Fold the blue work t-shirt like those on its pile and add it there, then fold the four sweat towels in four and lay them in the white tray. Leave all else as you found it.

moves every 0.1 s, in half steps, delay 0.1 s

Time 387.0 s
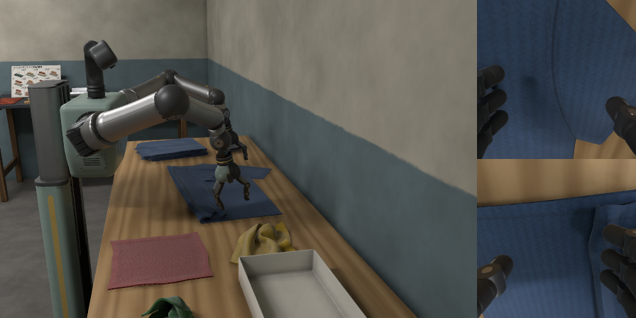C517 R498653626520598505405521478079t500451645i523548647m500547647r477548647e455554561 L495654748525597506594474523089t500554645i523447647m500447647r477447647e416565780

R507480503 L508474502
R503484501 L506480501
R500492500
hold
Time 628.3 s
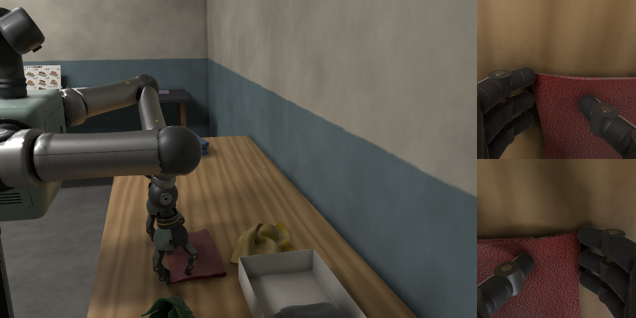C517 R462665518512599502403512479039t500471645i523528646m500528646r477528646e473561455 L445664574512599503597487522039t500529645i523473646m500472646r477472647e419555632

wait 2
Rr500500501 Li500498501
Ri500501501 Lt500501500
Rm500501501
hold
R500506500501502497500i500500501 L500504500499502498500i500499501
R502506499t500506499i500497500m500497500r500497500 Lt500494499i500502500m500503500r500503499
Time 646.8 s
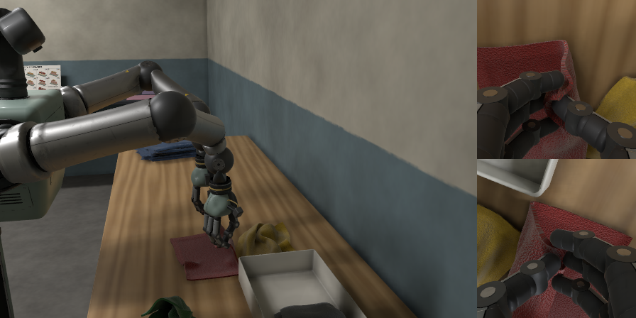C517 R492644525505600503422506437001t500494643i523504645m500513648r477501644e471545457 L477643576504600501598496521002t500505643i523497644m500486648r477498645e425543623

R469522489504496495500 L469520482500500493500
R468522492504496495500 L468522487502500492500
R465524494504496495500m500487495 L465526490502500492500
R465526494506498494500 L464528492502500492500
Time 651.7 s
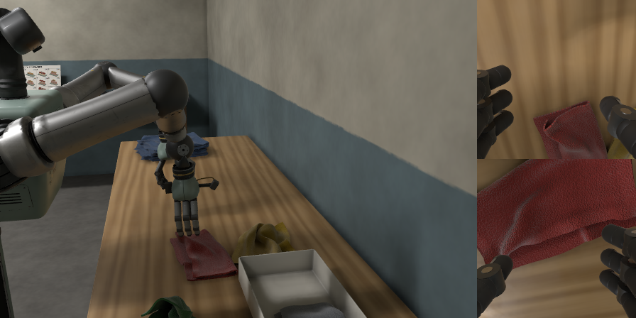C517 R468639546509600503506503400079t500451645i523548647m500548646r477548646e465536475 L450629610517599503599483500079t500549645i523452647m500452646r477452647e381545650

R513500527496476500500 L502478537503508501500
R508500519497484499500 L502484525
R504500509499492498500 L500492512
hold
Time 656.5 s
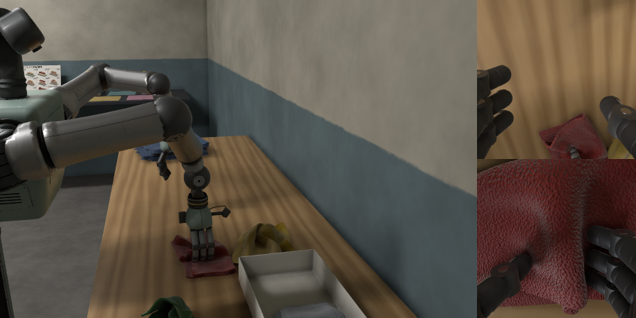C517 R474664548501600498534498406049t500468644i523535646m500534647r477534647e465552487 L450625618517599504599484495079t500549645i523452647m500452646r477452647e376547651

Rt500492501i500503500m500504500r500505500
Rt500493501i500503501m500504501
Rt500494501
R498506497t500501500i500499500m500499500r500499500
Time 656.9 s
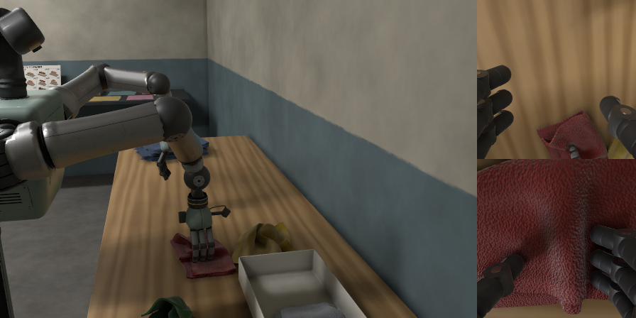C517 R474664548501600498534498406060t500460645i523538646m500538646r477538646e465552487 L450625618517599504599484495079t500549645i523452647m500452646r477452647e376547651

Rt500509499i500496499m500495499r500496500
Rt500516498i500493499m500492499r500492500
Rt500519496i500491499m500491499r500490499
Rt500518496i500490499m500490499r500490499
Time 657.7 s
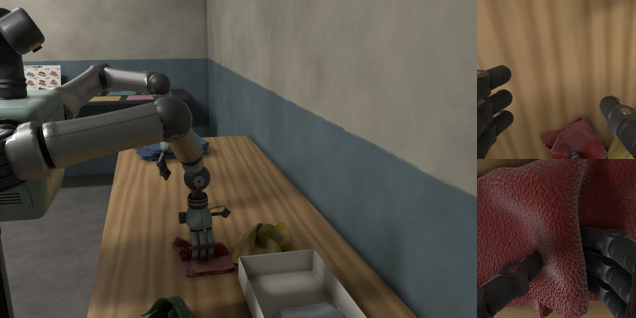C517 R474664547501600498534498406031t500479642i523528645m500527645r477527645e465552487 L450625618517599504599484495079t500549645i523452647m500452646r477452647e376547651

Rt500489502i500504501m500504501
Rt500489502i500504501m500505501r500505501
R498506497t500490501i500504501
R498506497t500491501i500504501m500504501r500504501
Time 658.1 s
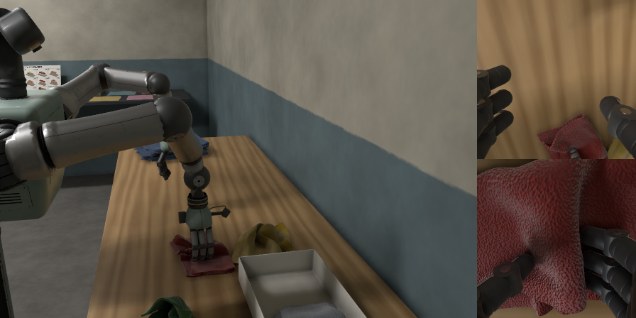C517 R474664548501600498534498406042t500470644i523530646m500530646r477530646e465552487 L450625618517599504599484495079t500549645i523452647m500452646r477452647e376547651

Rt500493501i500504501m500504501r500504501
Rt500501501i500500501m500500501r500500501
Rt500510499i500496500m500496500r500496500
R498506497t500516497i500492499m500492499r500492499
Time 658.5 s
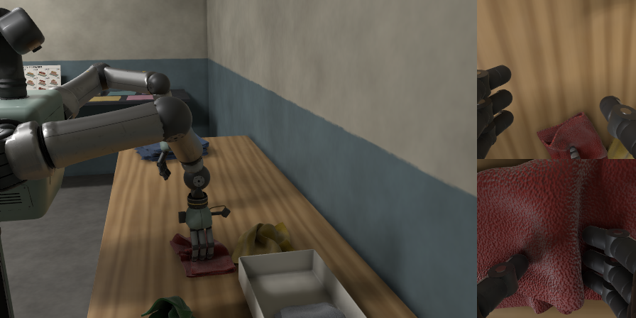C517 R474664548501600499534498406048t500466645i523531646m500531647r477531647e465552487 L450625618517599504599484495079t500549645i523452647m500452646r477452647e376547651

Rt500518495i500491498m500491498r500491498
Rt500516496i500490498m500490498r500491498
Rt500509498i500493499m500493499
Ri500494500m500494500r500495500
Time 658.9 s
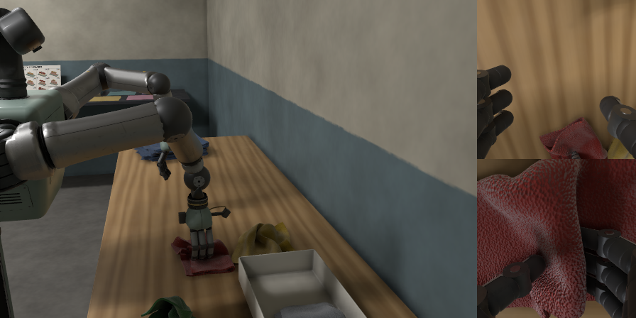C517 R474664547501600498534498406022t500483641i523522645m500522645r477522645e465552487 L450625618516599504599484495079t500549645i523452647m500452646r477452647e376547651

Rt500501501m500496500
Rt500499502i500498501m500498501r500498501
R497506499t500498502i500500501r500499501
Rt500497502r500500501
R497506499t500496502i500501501m500501501r500501501
Ri500502501r500502501
Rt500500501i500500501m500499500r500499500
Rt500504499i500498499m500497499r500498499
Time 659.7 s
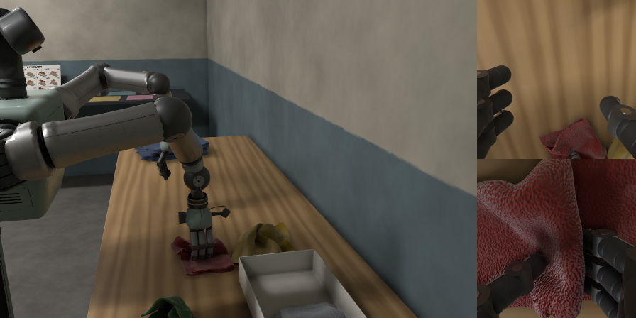C517 R474664548501600498534498406020t500482643i523519646m500520646r477519646e465552487 L450625618517599504599484495079t500549645i523452647m500452646r477452647e376547651

R497506499t500505499i500497499r500497499
Rt500509497i500495499m500494499r500495499
Rt500512495i500493498m500493498r500493498
Rt500512495m500492498
Rt500511496i500494499r500494499
hold
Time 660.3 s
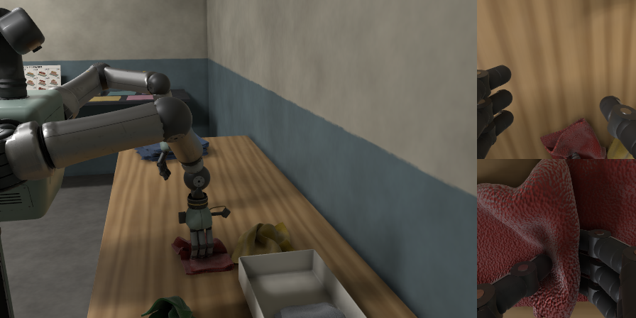C517 R474664548501600498534498406012t500488642i523515645m500518645r477515645e465552487 L450624618517599504599484495079t500549645i523452647m500452646r477452647e376547651

Ri500495499
Ri500495499m500492499r500495499
Rt500510497i500495499r500494499
Rt500510496i500495499m500492498
Rt500511496i500494499m500491498
Rr500494498
R499494498
R499482498501498502500t500512495i500494498r500493498
R497468499m500491497
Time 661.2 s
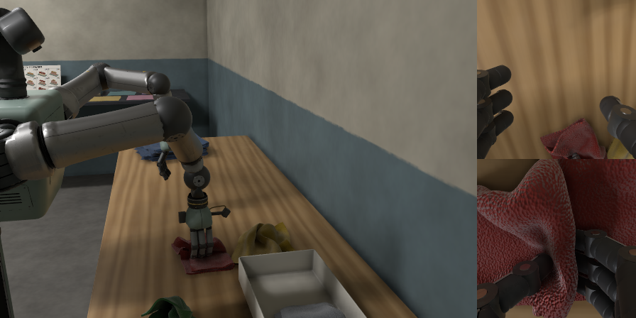C517 R474663548501600498534498406011t500488643i523513645m500517646r477514645e465551486 L450625618517599504599484495079t500549645i523452647m500452646r477452647e376547651

R498450497503500501500m500490497
R500436496503504501500
R498428497503512501500r500494498
R496426498503520501500
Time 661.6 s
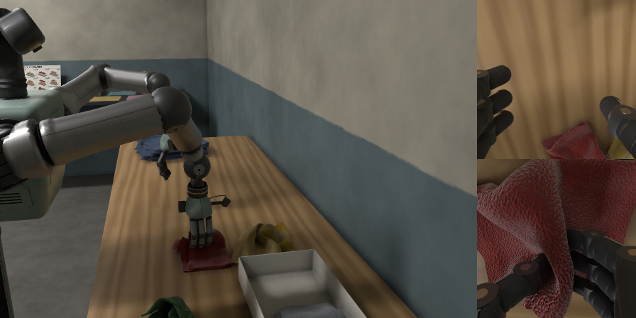C517 R474653547500600500534500406010t500488643i523512645m500516646r477513645e465545483 L450624618516599504599484495079t500549645i523452647m500452646r477452647e376547651

R496428498502528499500
R494436494499532498500t500512495i500495499
R492444495499534498500
R493452497501534497500
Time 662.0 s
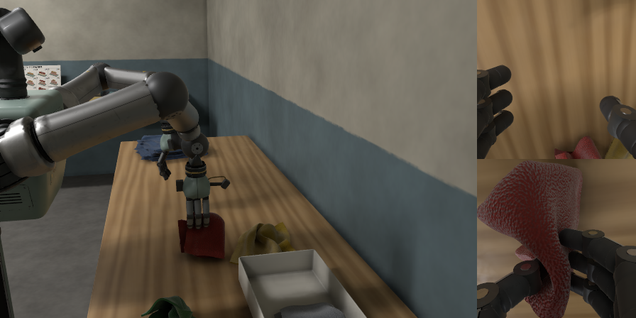C517 R473638547501600501515501401010t500489643i523511645m500516646r477512645e464537478 L450624618516599504599484495079t500549645i523452647m500452646r477452647e376547651

R495462496501532497500
R498468497501532497500t500512494m500489496r500494498
R498474497503534498500i500496498
R498480497503534498500
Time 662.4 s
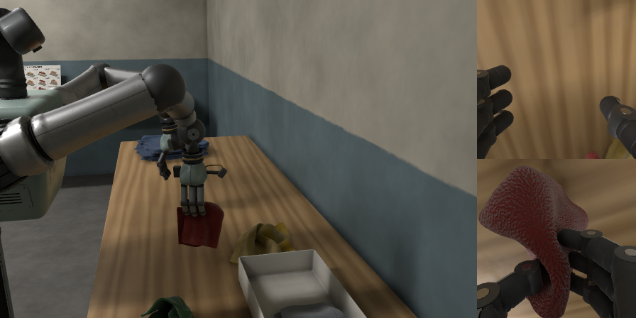C517 R472629547503600501490501401009t500490643i523510645m500517647r477512645e464533476 L450625618516599504599484495079t500549645i523452647m500452646r477452647e376547651

R500482496502532499500t500512495m500489497
R498484497501532497500e495486496
R498484497502534496500e490476499
R498486497502534496500i500496498e491478497
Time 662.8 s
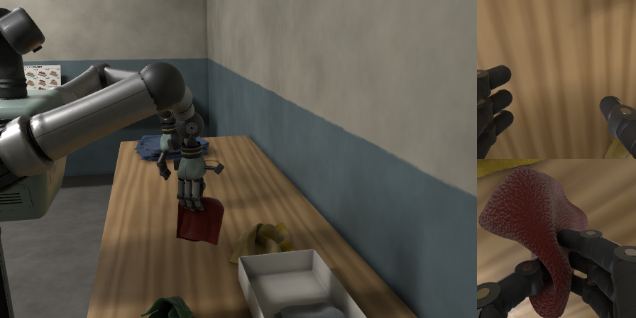C517 R472625546505600502466504406009t500490643i523510645m500517647r477511645e464531474 L450625618516599504599484495079t500549645i523452647m500452646r477452647e376547651

R500488496503532498500m500488496r500494498e497490495
R501488494503532498500
R501486494503532498500i500496499
R500488496502532499500e491482501
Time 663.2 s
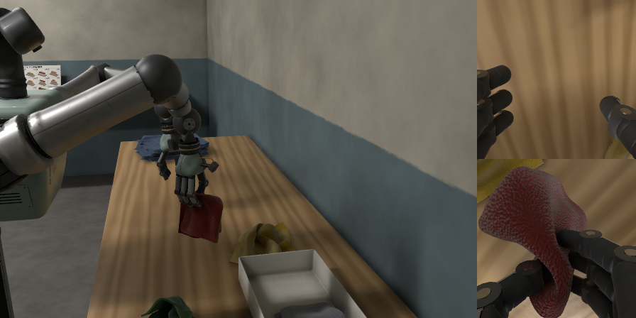C517 R472622546508600503443507418008t500491643i523509644m500517647r477510645e463528473 L450624618516599504599484495079t500549645i523452647m500452646r477452647e376547651

R498488494502534499500e488478500
R498488494503534498500t500512495e495490496
R502490492503532498500i500496499
R503490491504532500500t500512494m500488496
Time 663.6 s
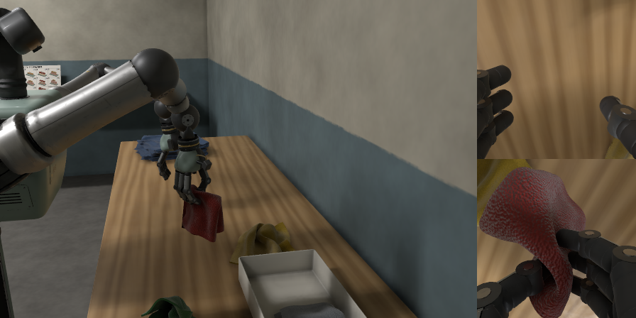C517 R472619545510599503425509435008t500491643i523509645m500516647r477509645e461525472 L450625618516599504599484495079t500549645i523452647m500452646r477452647e376547651

R502490489504534500500e501496490
R502490489504534500500i500496498m500487496e493484490
R502492489503532498500e492482491
R502492489503530498500e497492492
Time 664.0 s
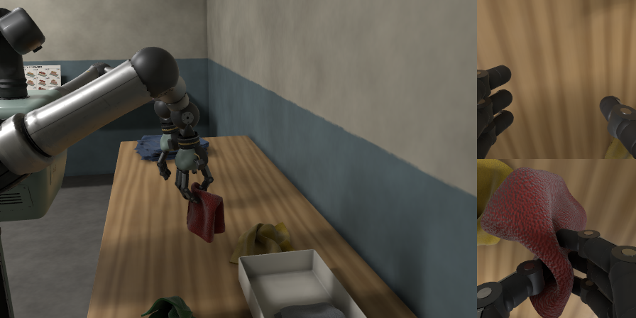C517 R473617543511599503411512456007t500491643i523508645m500517647r477509645e461524470 L450625618516599504599484495079t500549645i523452647m500452646r477452647e376547651

R502494489503526501500r500495499e503500491
R502496489503520501500
R502496492502516499500
R500498496502510499500t500512494r500495498
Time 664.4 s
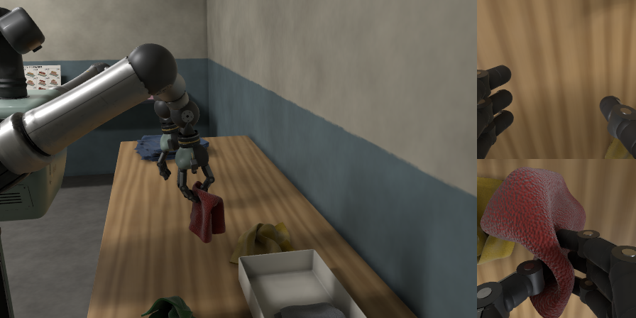C517 R474616541512599503404513474007t500491643i523508645m500516647r477509645e461523468 L450625618516599504599484495079t500549645i523452647m500452646r477452647e376546651

hold
hold
hold
hold
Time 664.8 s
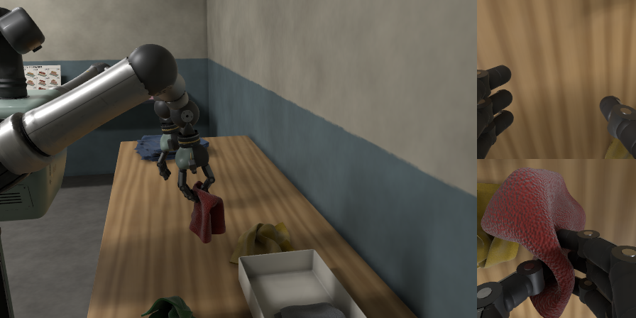C517 R475615541513599503403513479007t500491643i523508645m500516647r477508645e461523468 L450625618516599504599484495079t500549645i523452647m500452646r477452647e376546651

hold
hold
hold
hold
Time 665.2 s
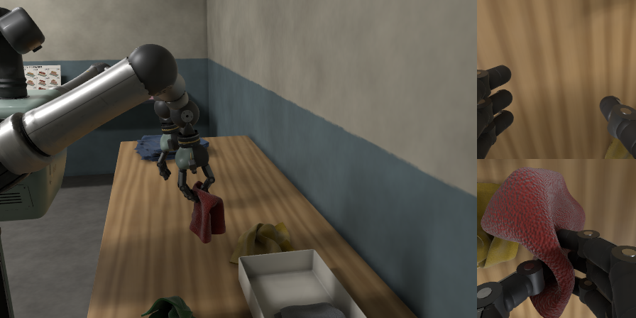C517 R475615541513599503403513479007t500491643i523508645m500516647r477508645e461523468 L450625618516599504599484495079t500549645i523452647m500452646r477452647e376546651

hold
hold
hold
hold
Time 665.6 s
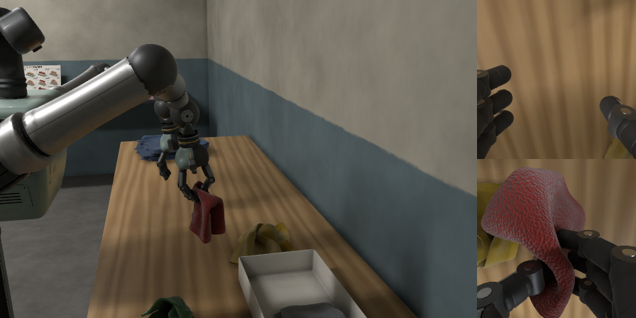C517 R475615541513599503403513479007t500491643i523508645m500516647r477508645e461523468 L450625618516599504599484495079t500549645i523452647m500452646r477452647e376546651

hold
R500500488
R500500478
R499500469
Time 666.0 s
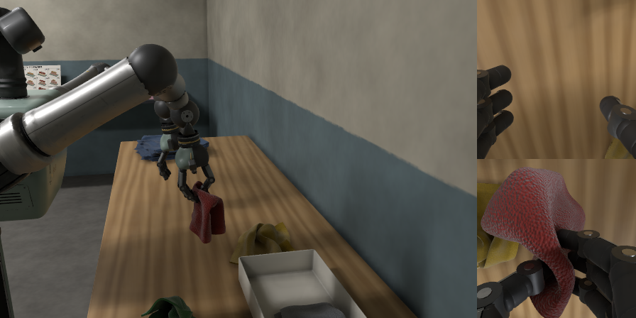C517 R475615540513599503403513479007t500491643i523508645m500516647r477508645e461523467 L450625618517599503599484495079t500549645i523452647m500452646r477452647e376546651

R501498461499500503500
R505500452
R507502445499502503500
R509502444499502503500
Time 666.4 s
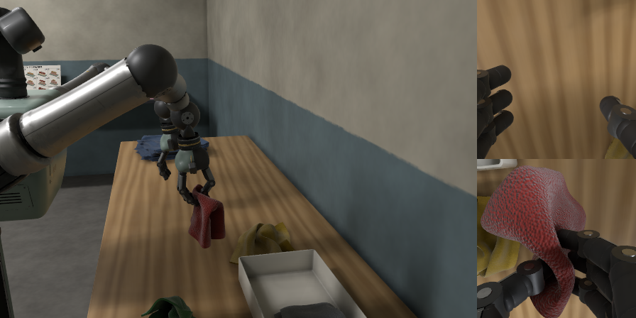C517 R475615532512599503403512478007t500491643i523508645m500516647r477508645e462523459 L450625618517599503599484495079t500549645i523452647m500452646r477452647e376547651

R511502443498500504500
R513502446e498498456
R514504448499500503500e496498457 L499500498
R518502450499502503500
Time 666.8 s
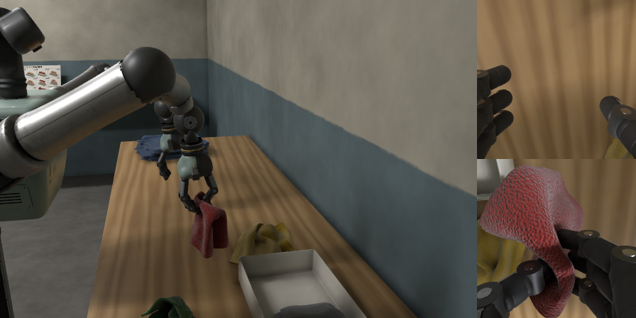C517 R478616521510600502403510478007t500492643i523508645m500516648r477508645e463523449 L450625618516599504599484495079t500549645i523452647m500452646r477452647e376547651

R521502451499500503500
R522504453499500503500
R524506453498500504500
R529506453498502504500
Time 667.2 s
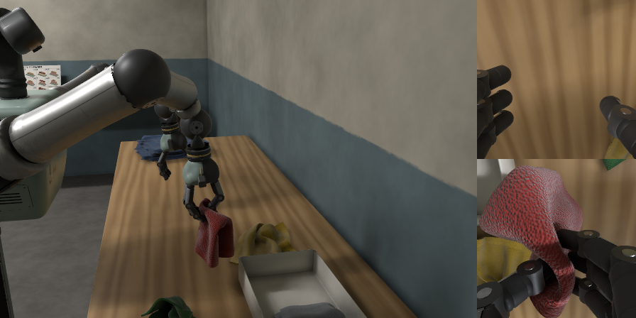C517 R483617510507600502403508478007t500492643i523508645m500516648r477508645e462524439 L450625618517599504599484495079t500549645i523452647m500452646r477452647e376547651

R533508455497502507500
R536510456498500508500
R536512456498500508500
R534512461498500508500
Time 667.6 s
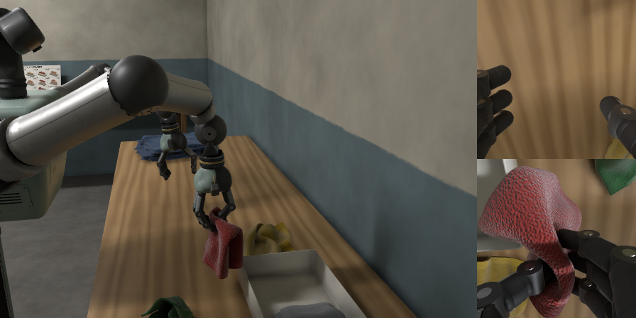C517 R490618500502600500402502479007t500492643i523508645m500517648r477508645e462527434 L450625618517599504599484495079t500549645i523452647m500452646r477452647e376547651

R533512469498500508500
R535510480497500507500
R538508492499500506500e507502529
R548506505499500506500
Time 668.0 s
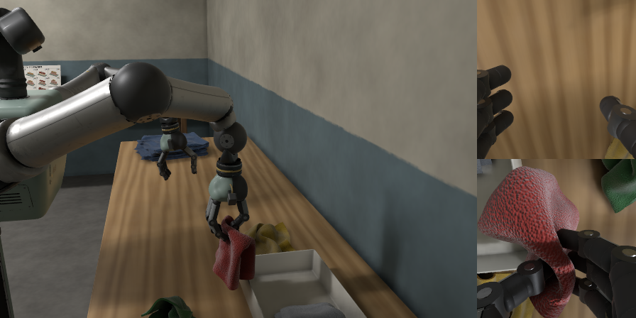C517 R498621494496600499402496478007t500492643i523508645m500517648r477508645e464529434 L450625618516599504599484495079t500549645i523452647m500452646r477452647e376547651

R556506513498500504500 L497500499500502500500
R557508518498500504500
R554510517499502506500
R546516513
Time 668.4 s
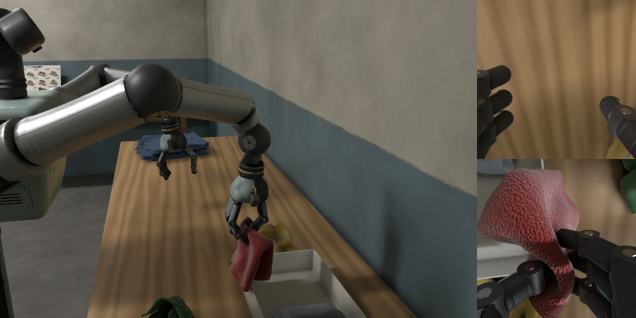C517 R510622496492600498403491478007t500492642i523508645m500517648r477508645e466531445 L450625618516599503599484495079t500549645i523452647m500452646r477452647e376547651

R537526509499500503500
R529538505498500504500t500511495
R527548504499500503500
R519554504 L499500498
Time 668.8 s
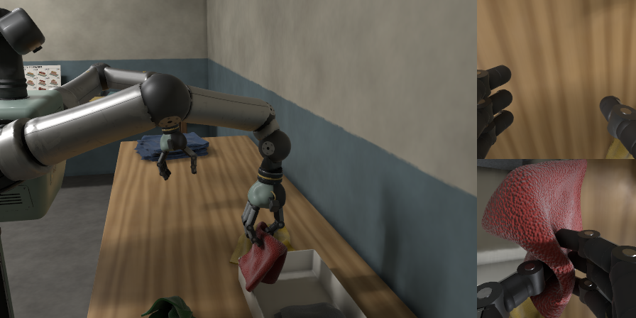C517 R519628499488599497403488479007t500492642i523508645m500517648r477508645e469537458 L450625618516599503599484495079t500549645i523452647m500452646r477452647e376547651

R514552500501500497500
R516546502502500492500
R521540503502500489500
R533532507503500486500i500495498
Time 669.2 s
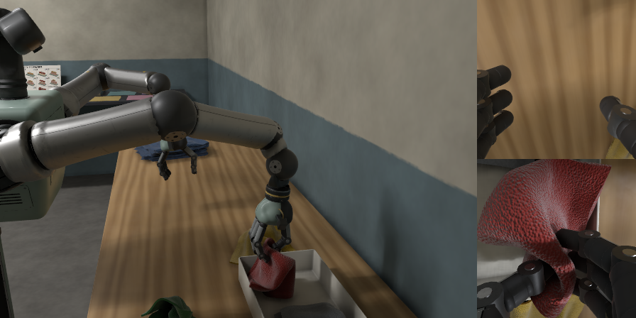C517 R523639500489599497403489479007t500492642i523508645m500517648r477508645e471545461 L450625618516599503599484495079t500549645i523452647m500452646r477452647e376547651

R541528509504500483500
R543528508504500483500
R539532508504500483500e506534501
R535534506505500482500
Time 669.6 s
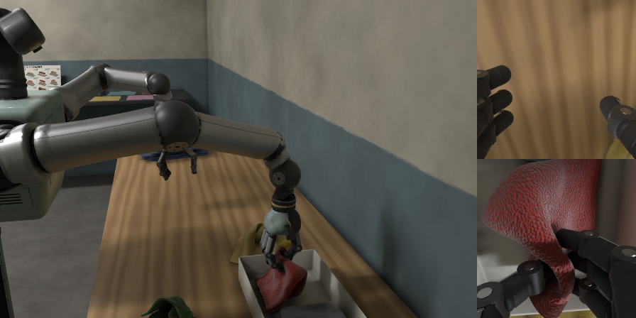C517 R532646501500600500402500478007t500492643i523508645m500517648r477508645e472550462 L450625618516599503599484495079t500549645i523452647m500452646r477452647e376547651

R531538504504502483500t500512494
R527534504502502484500
R519530504503500486500
R513524501503500491500
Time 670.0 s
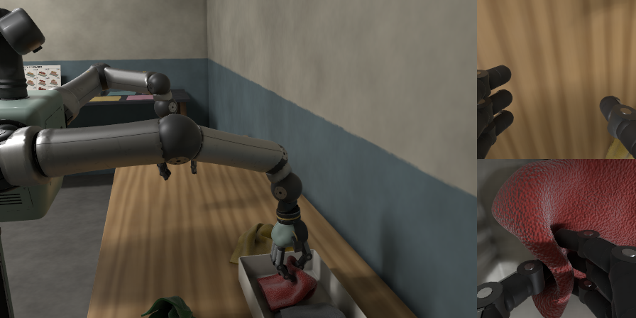C517 R540654503512599502403512479007t500492643i523508645m500516648r477508645e473557462 L450625618516599503599484495079t500549645i523452647m500452646r477452647e376547651

R507516500503500493500
R503508501
hold
Ri500496499
